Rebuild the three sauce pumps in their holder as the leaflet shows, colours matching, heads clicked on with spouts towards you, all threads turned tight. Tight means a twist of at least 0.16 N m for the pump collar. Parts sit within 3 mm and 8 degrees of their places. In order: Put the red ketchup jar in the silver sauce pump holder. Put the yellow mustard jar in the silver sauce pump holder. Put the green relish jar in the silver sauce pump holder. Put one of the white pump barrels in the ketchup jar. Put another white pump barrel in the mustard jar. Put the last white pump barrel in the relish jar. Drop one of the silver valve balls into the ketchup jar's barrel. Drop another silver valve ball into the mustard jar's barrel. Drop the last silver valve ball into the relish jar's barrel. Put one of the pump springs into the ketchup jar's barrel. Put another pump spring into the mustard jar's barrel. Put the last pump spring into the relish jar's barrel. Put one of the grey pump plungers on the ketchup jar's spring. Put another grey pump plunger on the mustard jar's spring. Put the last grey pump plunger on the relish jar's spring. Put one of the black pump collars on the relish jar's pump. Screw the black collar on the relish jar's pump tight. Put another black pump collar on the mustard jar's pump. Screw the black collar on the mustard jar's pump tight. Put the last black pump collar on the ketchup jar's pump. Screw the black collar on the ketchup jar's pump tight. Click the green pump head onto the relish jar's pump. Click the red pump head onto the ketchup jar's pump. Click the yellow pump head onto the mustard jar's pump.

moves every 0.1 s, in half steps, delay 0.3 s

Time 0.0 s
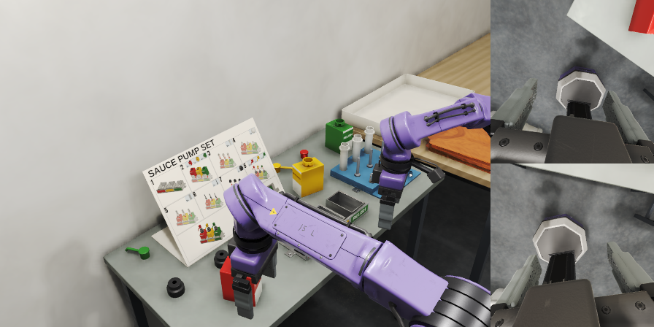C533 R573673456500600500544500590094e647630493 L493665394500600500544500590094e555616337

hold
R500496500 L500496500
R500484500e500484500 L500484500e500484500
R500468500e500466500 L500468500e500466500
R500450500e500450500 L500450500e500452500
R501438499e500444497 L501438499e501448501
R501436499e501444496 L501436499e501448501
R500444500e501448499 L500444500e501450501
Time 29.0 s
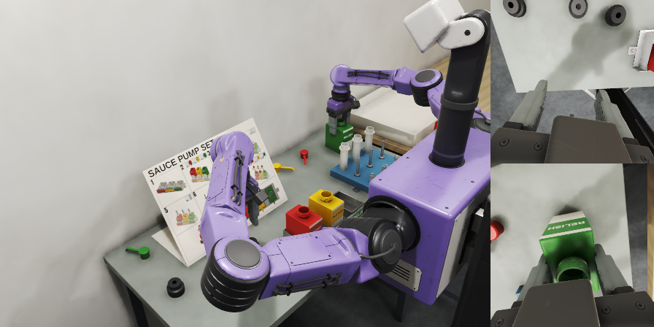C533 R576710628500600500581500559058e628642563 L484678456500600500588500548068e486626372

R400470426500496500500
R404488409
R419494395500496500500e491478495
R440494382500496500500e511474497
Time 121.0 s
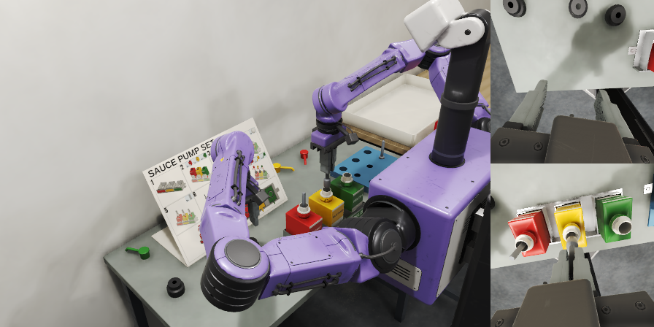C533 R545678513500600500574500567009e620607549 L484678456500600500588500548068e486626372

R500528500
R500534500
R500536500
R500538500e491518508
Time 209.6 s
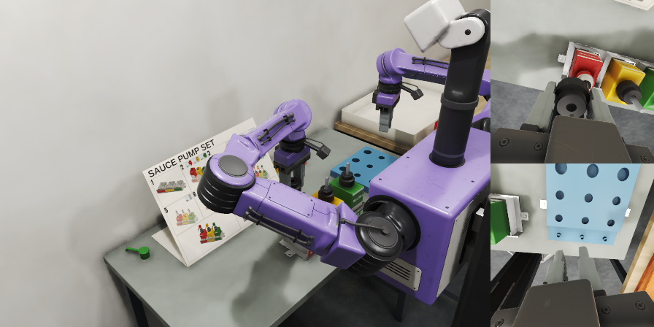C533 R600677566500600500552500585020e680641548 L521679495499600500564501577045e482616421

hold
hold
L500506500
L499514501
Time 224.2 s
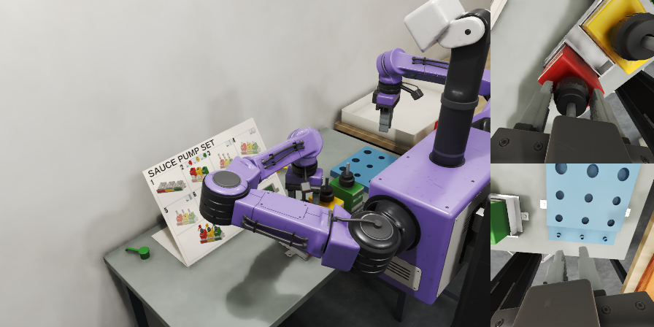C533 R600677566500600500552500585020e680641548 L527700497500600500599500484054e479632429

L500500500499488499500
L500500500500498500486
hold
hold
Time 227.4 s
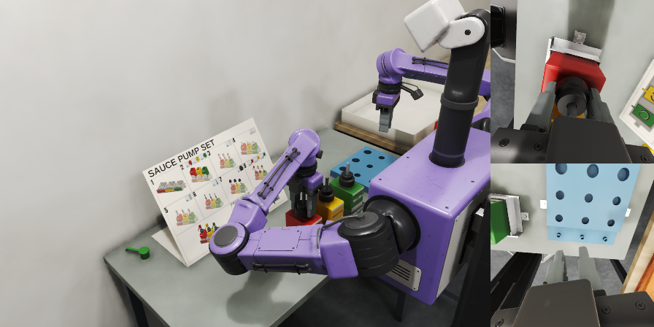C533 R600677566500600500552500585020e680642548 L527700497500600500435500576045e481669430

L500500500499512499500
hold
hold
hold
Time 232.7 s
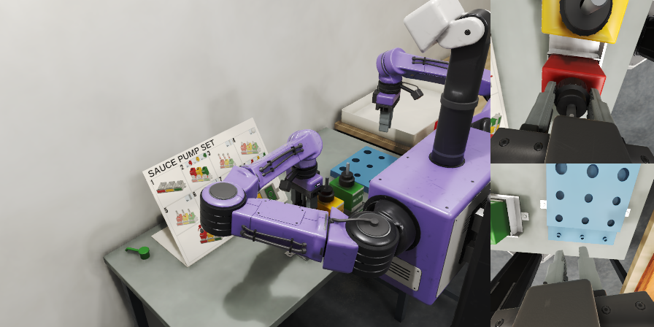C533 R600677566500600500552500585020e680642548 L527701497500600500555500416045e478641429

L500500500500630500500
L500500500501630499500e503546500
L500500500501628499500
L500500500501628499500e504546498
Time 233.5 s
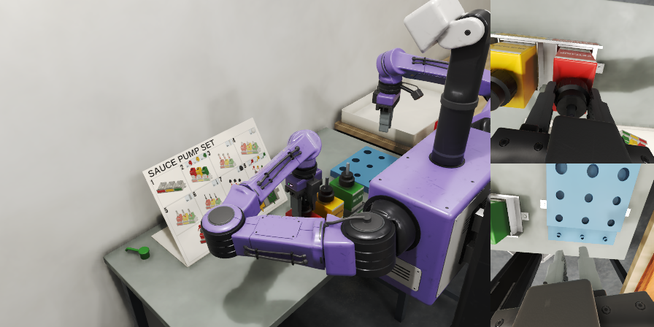C533 R600677566500600500552500585020e680642548 L527701496500600500410500456045e478658429

L500500500501628499500
L500500500501626499500e516548503
L503502500500614500500
L501502499500596500500
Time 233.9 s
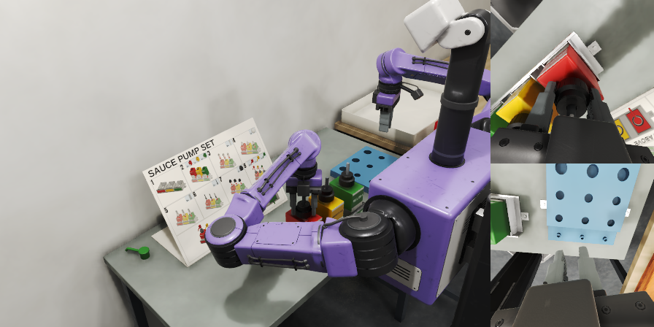C533 R600677566500600500552500585020e680642548 L527701496500600499403500524045e480664430

L500502500500574500500
L500502500500554500500e510520504
L500500500500532500500
L501500501500518500500
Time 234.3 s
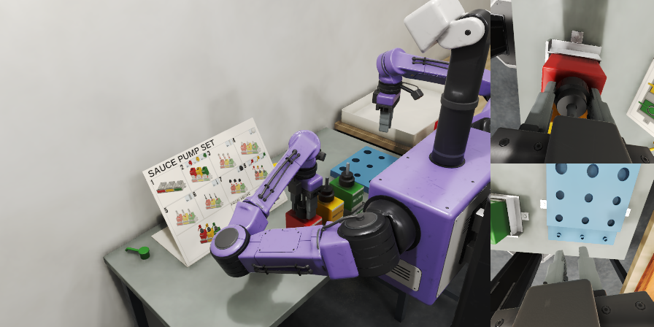C533 R600677566500600500552500585020e680642548 L527701497500600500440500580046e482671430

hold
hold
hold
L500500500500502500510
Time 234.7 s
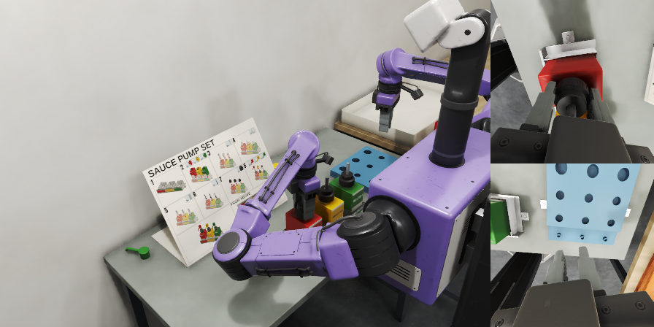C533 R600677566500600500552500585020e680642548 L527701496500600500460500592045e483674430

L500500500500502500509
hold
hold
L500486500
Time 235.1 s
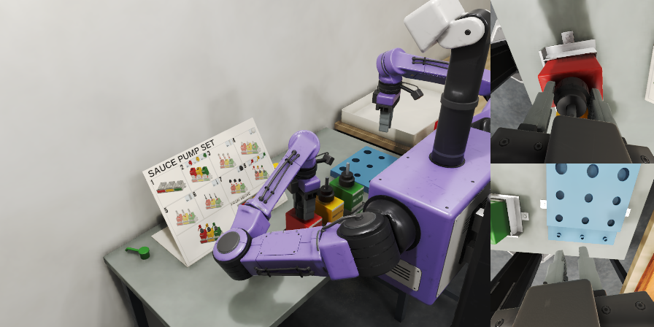C533 R600677566500600500552500585020e680642548 L527701496500600500461500592055e483674430

L500460500
L500426500
L500398500e484414521
L500394500
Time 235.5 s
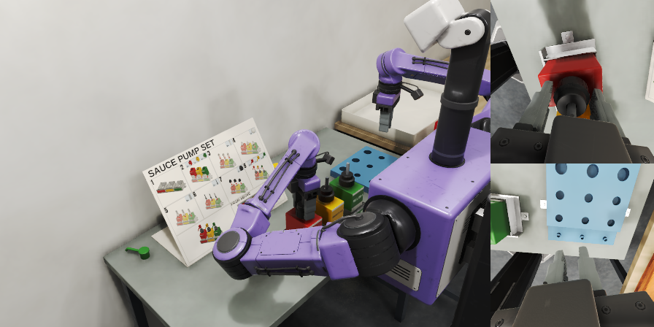C533 R600677566500600500552500585020e680642548 L527700497500600500462500592054e483673431

L501410499
L501440499
L500468500
hold
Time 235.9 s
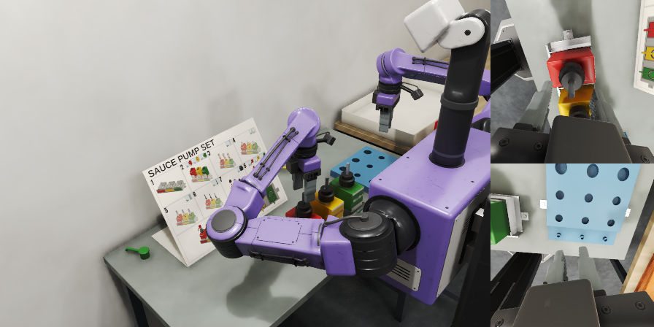C533 R600677566500600500552500585020e680642548 L527682497500600500462500592054e480657434

hold
hold
B501500500
B510500500
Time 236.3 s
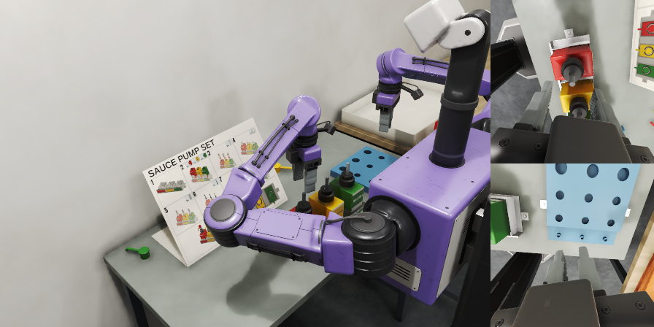C533 R600677566500600500552500585020e680642548 L527678497500600500462500592054e480653434

B525500500
B539500500
B543500500
B538500500
B525500500
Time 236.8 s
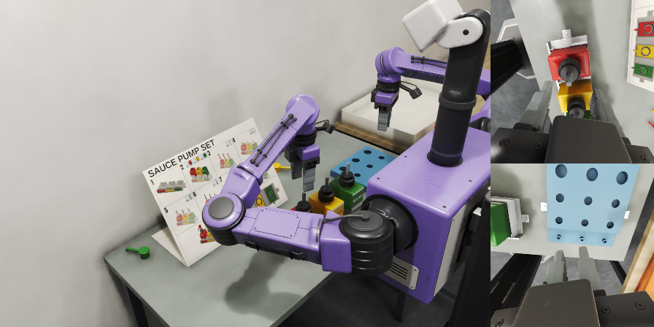C533 R598676568499600500552500585020e676642552 L525677499500600500462500592054e476653438

hold
hold
hold
hold
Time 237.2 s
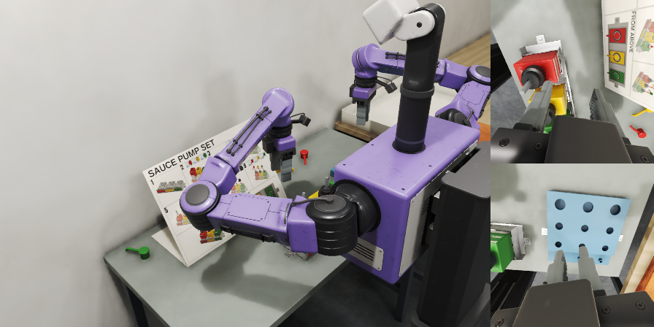C533 R585678581500600499552500585020e666642563 L512678512501600499462501592054e466653449

hold
hold
hold
hold
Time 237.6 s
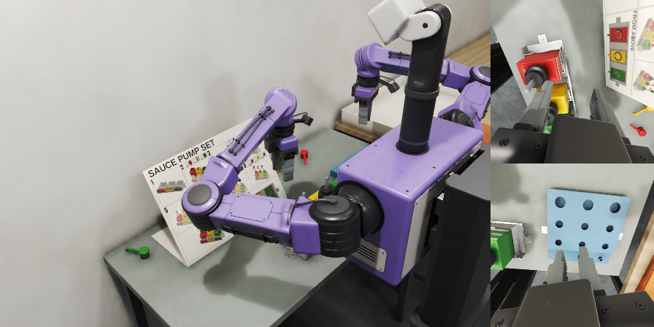C533 R586677580500600500552500585020e666642563 L513678511500600500462500592054e466653449

L474494493500478500500
L443488486500452500495
L410480478501426501500
L392476471501410501500
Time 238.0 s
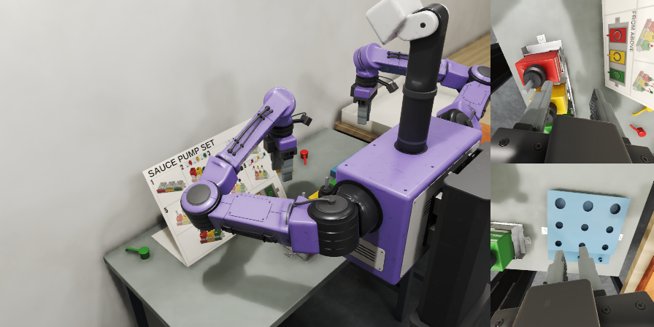C533 R586677580500600500552500585020e666642563 L513678511500600500461500592054e465653448

L382472467500400500500e479464412
L379472467500396500500e487466421
L378472469500396500500
L378472469500396500500
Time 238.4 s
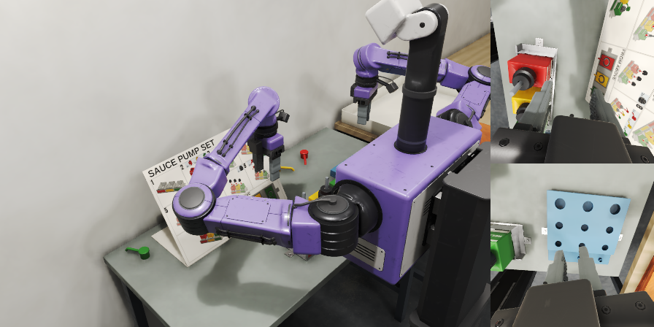C533 R586677580500600500552500585020e666642563 L497674507500600500425500566052e461646434

L378472469500398500500
L378472469500398500495
L378472469499398501500e504476463
L378472469499396501500e504478474
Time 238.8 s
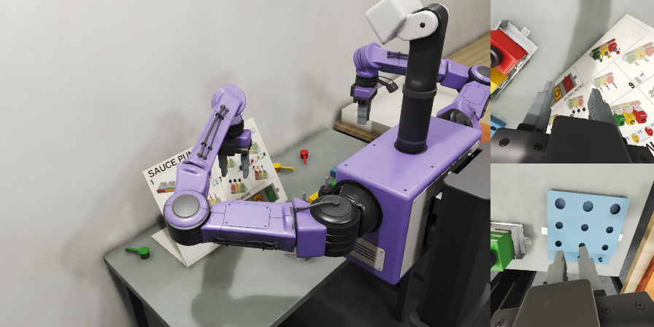C533 R586677580500600500552500585020e666642563 L475669502500600500400500506049e460640422

L378474469499396501500e505480480
L378474469499398501500e506474487
L379472467499398501500e504476501
L379472467500398503500
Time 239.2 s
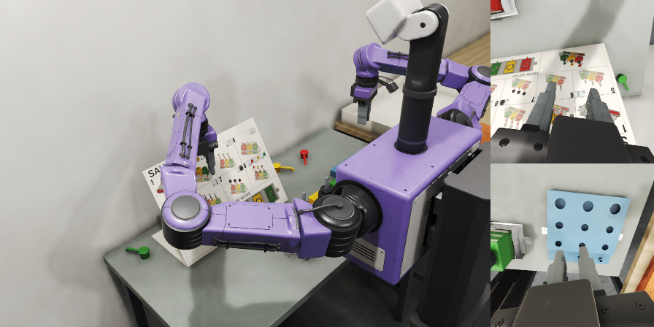C533 R586677580500600500552500585020e666642563 L456665497501600500412501452044e461637417

L379472470500398503500
L384474471500400503500
L401478476500416500500
L425482482499436501500
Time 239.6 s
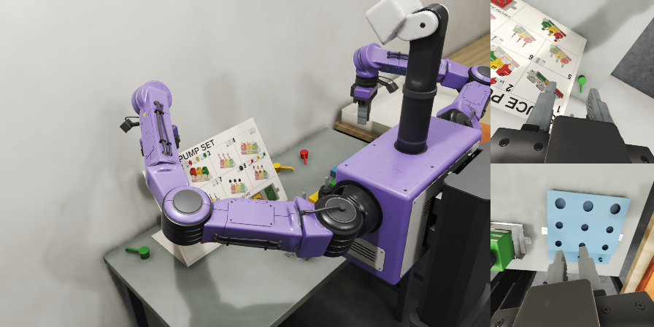C533 R586677580500600500552500585020e666642563 L435660491501600500458500409044e461632416

L457490491499464501500
hold
hold
L500500500
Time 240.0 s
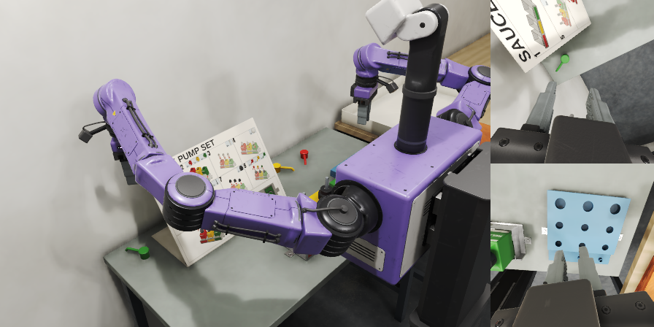C533 R586677580500600500552500585020e666642563 L415656486501600500515500401044e463627422

hold
L500504500
L497524503
L495548509501500501500
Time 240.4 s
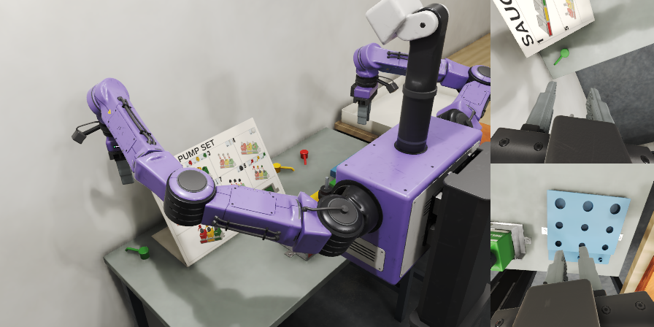C533 R586677580500600500552500585020e666642563 L414655486500600500518500402044e463627423

L492580512e488544492
L491600513503500500500
L491614510503500500500
L491616510504500501500
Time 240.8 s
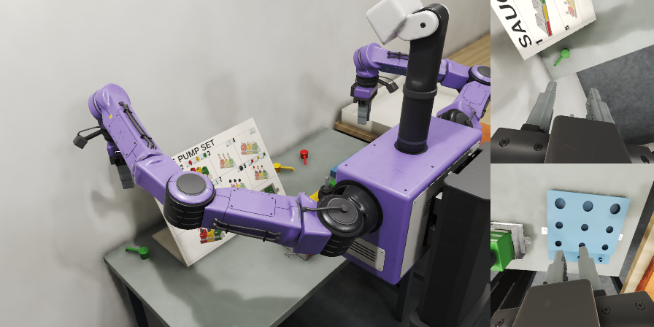C533 R586677580500600500552500585020e666642563 L413663487500600501518501402044e462630422

L492616509504500501500
L493616510504500501500e494548495
L492618512504500501500e496550499
L492618512e497550503
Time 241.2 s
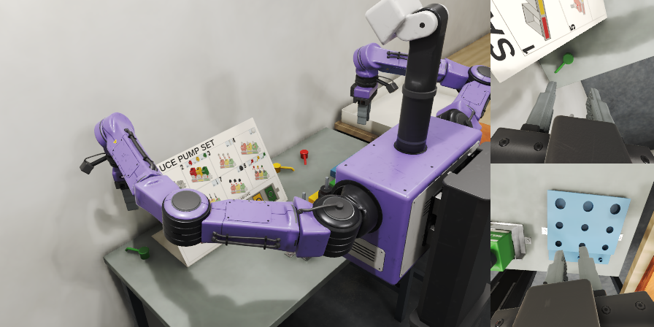C533 R586677580500600500552500585020e666642563 L411683489500600502518502402044e460639420

L492616512504500501500e500548506
L492614509
L495598506
L496578504
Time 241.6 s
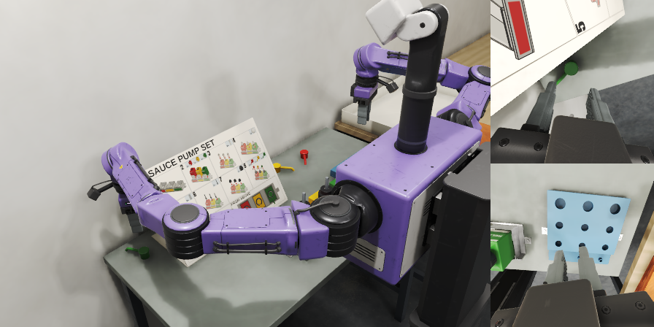C533 R586677580500600500552500585020e666642563 L410705491499600504518504402044e460648421

L497546503
L500522500
L500504500
hold
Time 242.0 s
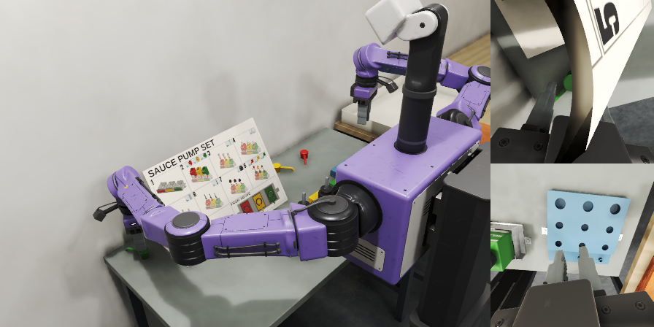C533 R586677580500600500552500585020e666642563 L409720492499600505518505402044e460653423

hold
hold
hold
L500516500
L500532500
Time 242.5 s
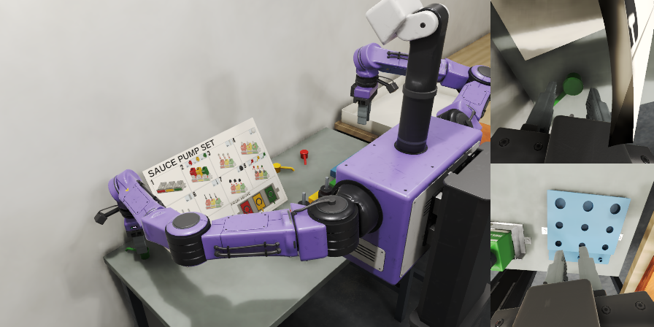C533 R586677580500600500552500585020e666642563 L409720492499600505518505402044e460654423

L500544500
L500542500
L500534500
L500524500
L500514500
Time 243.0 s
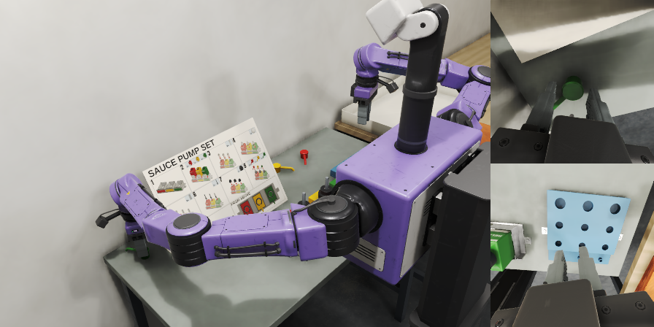C533 R586677580500600500552500585020e666642563 L409726492499600505518505402044e460656424

L500506500500500500476
L500502500
hold
hold
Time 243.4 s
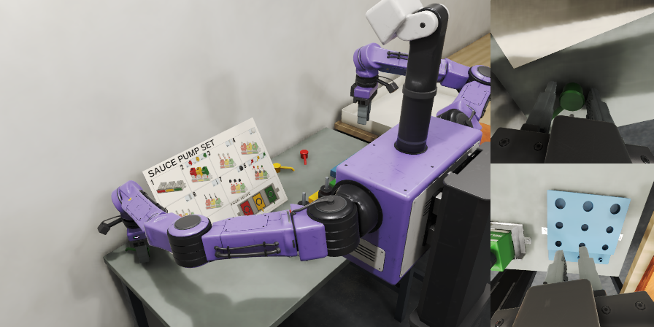C533 R586677580500600500552500585020e666642563 L409730492499600505518505402044e460657425

hold
hold
L500494500
L500470500
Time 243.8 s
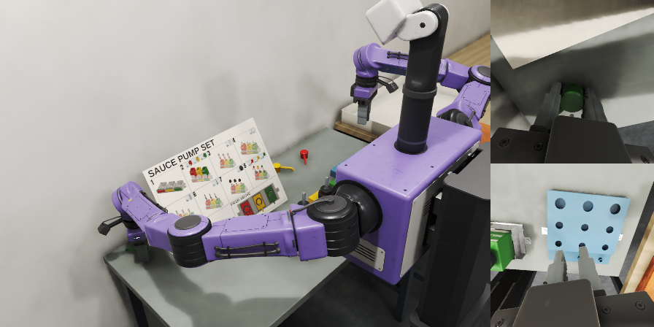C533 R586677580500600500552500585020e666642563 L409730492499600505518505402030e460657425

L500440500e498482487
L501410499e496470483
L501392499e498466485
L500382500
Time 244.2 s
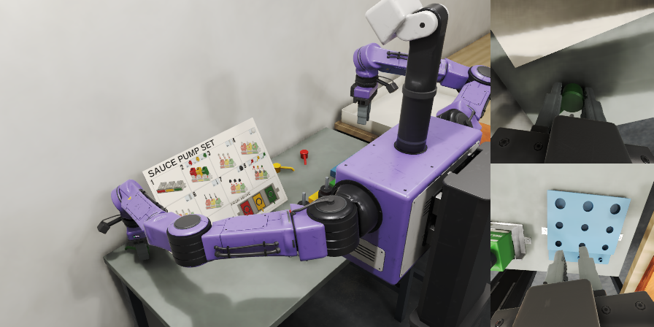C533 R586677580500600500552500585020e666642563 L409727492499600505518505402030e460656425

L500380500
L500380500
L500382500500498500500
L503382500500488500500e503458505
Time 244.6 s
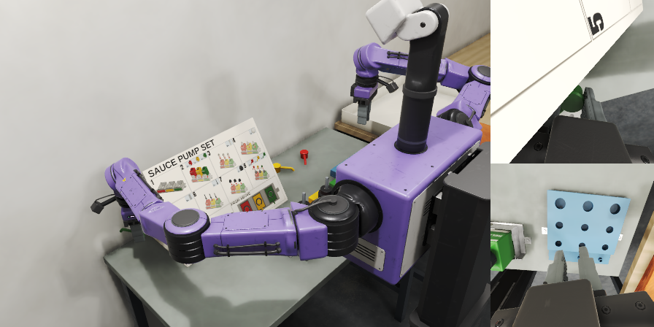C533 R586677580500600500552500585020e666641563 L409706492499600505518506402030e460648422

L504382501499476499500e505456515
L514384502499462499500e506454511
L526386507499454499500
L549398511499448499500
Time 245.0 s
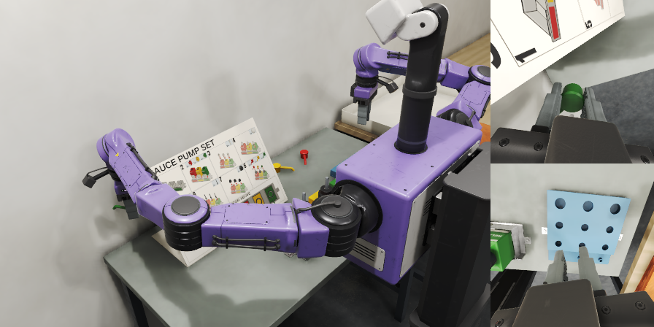C533 R586677580500600500552500585020e666642563 L409687492499600506522506403030e460642422

L569412516499446499500
L589436520499446499500
L602458524499446499500
L612480528499446499500e509472484
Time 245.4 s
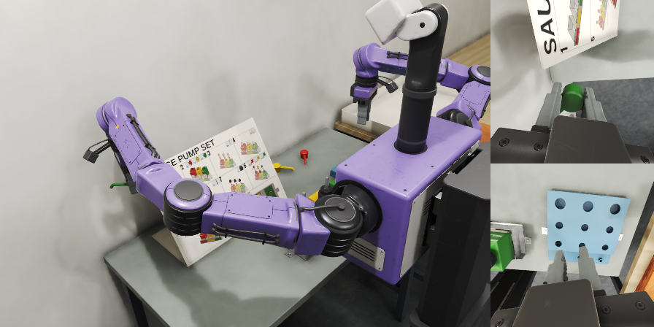C533 R586677580500600500552500585020e666642563 L415667493498600504548505413030e461633423

L615494528500446497500
L618504527500446497500
L618508527500446497500
L618510527498446496500e510472507
